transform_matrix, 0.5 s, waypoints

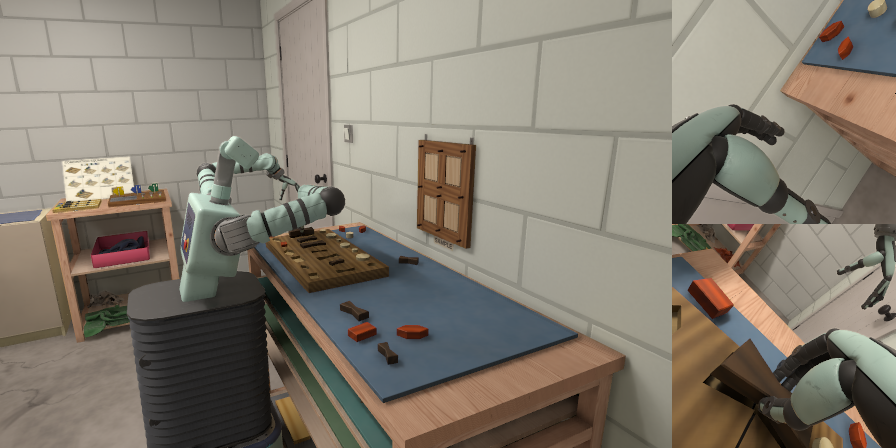R 435 139 75, 1 8 -100, 7 99 8, 15, tips 14 26 104, 18 53 105, 4 53 105. L 498 460 145, -1 -1 -100, -97 25 0, 81, tips 13 10 103, 18 -89 104, 3 -90 105. Base. Camera -110 -1502 568, 38 89 -27, 92 -40 -3
right matrix: -0.997 0.071 0.010 0.435 0.072 0.994 0.081 0.139 -0.004 0.081 -0.997 0.075; gripper: 0.015; thumb: 0.014 0.026 0.104; index: 0.018 0.053 0.105; middle: 0.004 0.053 0.105
left matrix: -0.254 -0.967 -0.005 0.498 -0.967 0.255 -0.006 0.460 0.008 0.003 -1.000 0.145; gripper: 0.081; thumb: 0.013 0.010 0.103; index: 0.018 -0.089 0.104; middle: 0.003 -0.090 0.105
base: 0.000 0.000 0.000

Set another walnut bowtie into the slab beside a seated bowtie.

right matrix: -1.000 0.019 0.006 0.435 0.020 0.997 0.080 0.139 -0.004 0.080 -0.997 0.068; gripper: 0.000; thumb: 0.016 0.045 0.097; index: 0.018 0.041 0.101; middle: 0.004 0.047 0.103
left matrix: -0.254 -0.967 -0.005 0.498 -0.967 0.254 -0.008 0.460 0.009 0.003 -1.000 0.145
